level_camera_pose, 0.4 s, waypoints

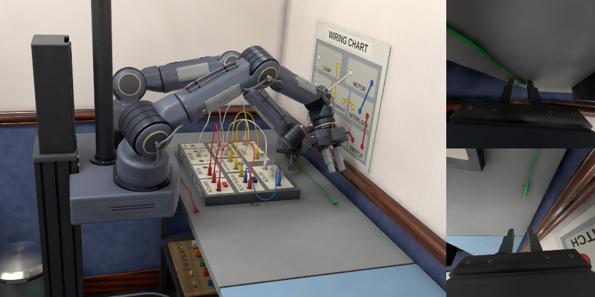R 378 618 1440, 28 81 -52, 88 0 48, 28. L 302 735 1823, 16 61 78, -98 0 20, 28. Base. Camera 750, 2 37 93, 100 -6 0
R595654610528581448588500548028 L576684706516561578402500520028 B500500500

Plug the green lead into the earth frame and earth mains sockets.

L575684706515562577402500520000
